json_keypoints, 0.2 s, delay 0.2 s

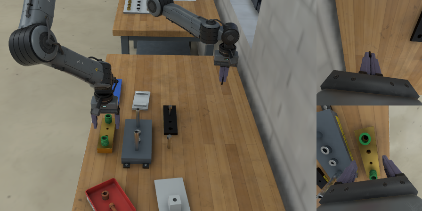R 167 -212 69, 0 0 -100, -73 -68 0, 75. L 360 281 143, 0 0 -100, -80 -60 0, 5. Base. Camera 991 -834 963, -53 59 -62, 73 68 2
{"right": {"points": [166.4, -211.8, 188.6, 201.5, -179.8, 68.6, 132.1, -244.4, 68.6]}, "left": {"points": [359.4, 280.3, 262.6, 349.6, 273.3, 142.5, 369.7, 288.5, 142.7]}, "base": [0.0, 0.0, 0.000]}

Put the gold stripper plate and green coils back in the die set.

{"right": {"points": [165.8, -212.7, 174.0, 200.9, -180.6, 54.0, 131.2, -245.0, 53.9]}, "left": {"points": [359.5, 280.2, 262.5, 351.8, 274.6, 142.4, 367.7, 286.7, 142.5]}}
